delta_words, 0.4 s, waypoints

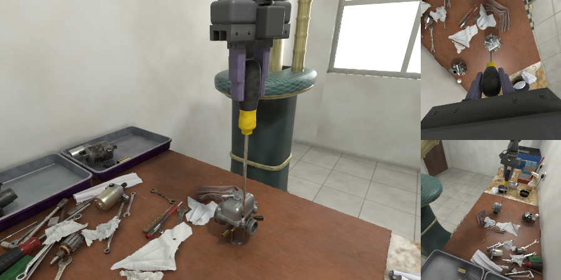R 56 90 385, -1 100 1, 82 1 57, 33. Camera 437, -1 41 91, 100 3 0

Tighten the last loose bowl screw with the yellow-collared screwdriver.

R right 6 away 2 cw 31 tipleft 1 close 10
